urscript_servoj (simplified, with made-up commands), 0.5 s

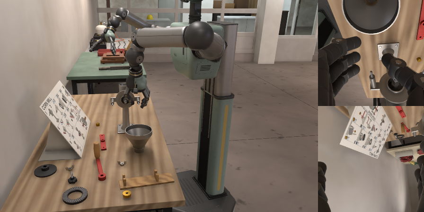R joints 149 95 -121 113 -71 30 -20, 489 -369 400, 45 60 -66, -81 59 -1, 126, tips 0 -75 145, 23 74 147, 0 74 147, -23 74 147. L joints 117 54 -111 125 -70 23 -40, 418 190 250, -10 -25 -96, 93 -37 0, 30, tips 0 25 145, 23 -22 147, 0 -23 146, -23 -23 147. Torso joints 714. Base. Camera 724 1369 696, -31 -88 -36, -95 33 1
right: servoj([2.5947, 1.6500, -2.1203, 1.9748, -1.2372, 0.5296, -0.3574])
right: rq_move(0)
right: set_thumb([0.000, -0.075, 0.145])
right: set_index([0.023, 0.074, 0.147])
right: set_middle([0.000, 0.074, 0.147])
right: set_ring([-0.023, 0.074, 0.147])
left: servoj([2.0360, 0.9499, -1.9407, 2.1738, -1.2155, 0.4072, -0.6951])
left: rq_move(195)
left: set_thumb([0.000, 0.025, 0.145])
left: set_index([0.023, -0.022, 0.147])
left: set_middle([0.000, -0.023, 0.146])
left: set_ring([-0.023, -0.023, 0.147])
set_torso([0.714])
set_base([0.000, 0.000, 0.0000])

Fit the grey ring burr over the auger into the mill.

right: servoj([2.5947, 1.6555, -2.1190, 1.9702, -1.2426, 0.5319, -0.3652])
left: servoj([2.0365, 0.9453, -1.9380, 2.1784, -1.2149, 0.4062, -0.6862])
left: set_index([0.023, -0.022, 0.146])
set_base([0.012, 0.049, -0.1488])
